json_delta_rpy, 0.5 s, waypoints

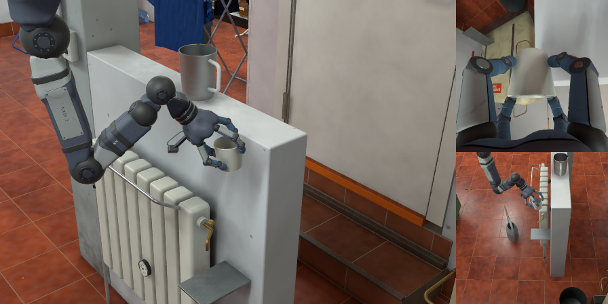R 374 -194 1157, 60 -31 -73, 78 39 48, 73, tips 0 -45 147, 45 0 147, 0 44 146, -44 0 146. Base. Camera -516 -1244 1886, 57 68 -47, 77 -64 1

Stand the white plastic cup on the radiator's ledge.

{"arm": {"position": {"x": -42.9, "y": 33.1, "z": -113.6}, "rotation": {"roll": 1.0, "pitch": 2.4, "yaw": 1.4}, "grip": 0.39, "thumb": {"thumb_x": 0.0, "thumb_y": 6.6, "thumb_z": -0.8}, "index": {"index_x": -10.0, "index_y": -1.3, "index_z": -2.0}, "middle": {"middle_x": 0.0, "middle_y": -8.2, "middle_z": -1.6}, "ring": {"ring_x": 8.9, "ring_y": 0.4, "ring_z": -1.5}}}
